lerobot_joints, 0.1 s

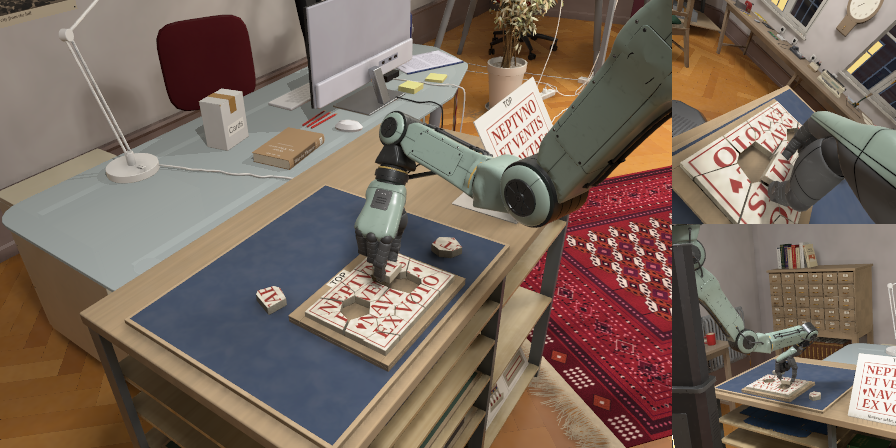R joints 41 23 68 33 -108 -116, 487 -227 68, 1 -1 -100, 17 99 -1, 24, tips 19 27 149, 20 85 150, 8 54 76, -13 51 67. Torso joints 827. Base. Camera 275 681 777, 27 -79 -55, -96 -29 -5
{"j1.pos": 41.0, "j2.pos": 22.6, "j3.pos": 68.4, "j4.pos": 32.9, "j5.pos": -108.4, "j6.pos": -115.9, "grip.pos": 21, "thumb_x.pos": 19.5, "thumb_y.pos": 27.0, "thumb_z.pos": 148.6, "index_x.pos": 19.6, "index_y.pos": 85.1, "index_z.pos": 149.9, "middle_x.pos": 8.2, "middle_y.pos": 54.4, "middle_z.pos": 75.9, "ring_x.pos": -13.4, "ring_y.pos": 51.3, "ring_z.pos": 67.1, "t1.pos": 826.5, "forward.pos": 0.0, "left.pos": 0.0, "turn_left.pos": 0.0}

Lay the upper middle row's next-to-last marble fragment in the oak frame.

{"j1.pos": 40.7, "j2.pos": 23.2, "j3.pos": 67.2, "j4.pos": 32.5, "j5.pos": -108.6, "j6.pos": -116.2, "grip.pos": 7, "thumb_x.pos": 20.5, "thumb_y.pos": 44.3, "thumb_z.pos": 144.4, "index_x.pos": 22.0, "index_y.pos": 67.2, "index_z.pos": 146.0, "middle_x.pos": 8.2, "middle_y.pos": 53.6, "middle_z.pos": 76.4, "ring_x.pos": -13.4, "ring_y.pos": 51.3, "ring_z.pos": 67.0, "t1.pos": 826.6, "forward.pos": -0.1, "left.pos": 0.0, "turn_left.pos": 0.0}
